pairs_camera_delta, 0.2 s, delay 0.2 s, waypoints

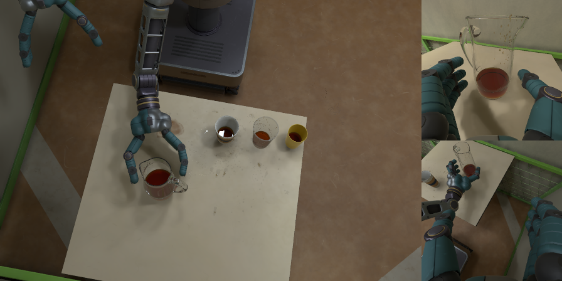R -497 -309 1530, 18 86 49, -95 27 -13, 202, tips 0 -119 232, 37 116 235, 0 116 235, -37 116 235. L -190 117 1668, 16 98 -11, -98 15 -9, 147, tips 0 89 232, 37 -87 235, 0 -87 235, -37 -86 235. Camera 1701, 4 -34 -94

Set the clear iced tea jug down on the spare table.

R: position x=+0 y=-1 z=+0 rotation rx=+0.0 ry=-0.3 rz=-0.2 thumb thumb_x=+0 thumb_y=+0 thumb_z=+0 index index_x=+0 index_y=+0 index_z=+0 middle middle_x=+0 middle_y=+0 middle_z=+0 ring ring_x=+0 ring_y=+0 ring_z=+0 | L: position x=-12 y=-110 z=-61 rotation rx=-0.2 ry=+0.3 rz=-1.1 grip=+1 thumb thumb_x=+0 thumb_y=+0 thumb_z=+0 index index_x=+0 index_y=+0 index_z=+0 middle middle_x=+0 middle_y=+0 middle_z=+0 ring ring_x=+0 ring_y=+0 ring_z=+0
